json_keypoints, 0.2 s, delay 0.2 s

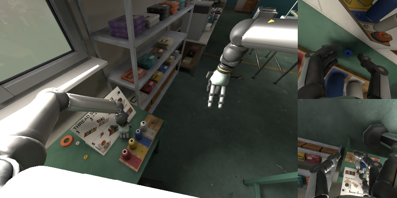R 606 -248 1221, 3 0 -100, -100 0 -3, 34, tips 0 -27 145, 23 103 129, 0 25 147, -23 102 130. L 467 245 832, -1 0 -100, 99 16 -1, 52, tips 0 36 145, 23 -33 147, 0 -34 147, -23 -33 147. Base. Camera 134 13 1648, 65 11 -75, 16 -99 0
{"right": {"points": [603.1, -247.8, 1341.3, 633.3, -248.2, 1222.1, 579.7, -248.3, 1220.6], "thumb": [0.0, -26.7, 144.9], "index": [23.0, 103.0, 128.6], "middle": [0.0, 24.6, 146.6], "ring": [-23.0, 101.5, 130.2]}, "left": {"points": [467.5, 245.4, 952.2, 502.2, 251.1, 832.0, 431.5, 239.6, 832.4], "thumb": [0.0, 35.6, 145.0], "index": [23.0, -32.9, 146.7], "middle": [0.0, -33.7, 146.8], "ring": [-23.0, -33.0, 146.6]}, "base": [0.0, 0.0, 0.000]}

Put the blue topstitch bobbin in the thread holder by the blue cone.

{"right": {"points": [603.2, -248.0, 1341.3, 633.5, -248.3, 1222.1, 579.8, -248.4, 1220.6], "thumb": [0.0, -27.1, 144.6], "index": [23.0, 103.2, 128.2], "middle": [0.0, 25.0, 146.5], "ring": [-23.0, 102.9, 129.2]}, "left": {"points": [467.5, 245.1, 944.8, 497.8, 250.1, 824.6, 435.9, 240.1, 824.9], "thumb": [0.0, 28.7, 144.0], "index": [23.0, -27.9, 146.7], "middle": [0.0, -28.7, 146.8], "ring": [-23.0, -28.1, 146.6]}, "base": [-0.1, 0.0, 0.000]}
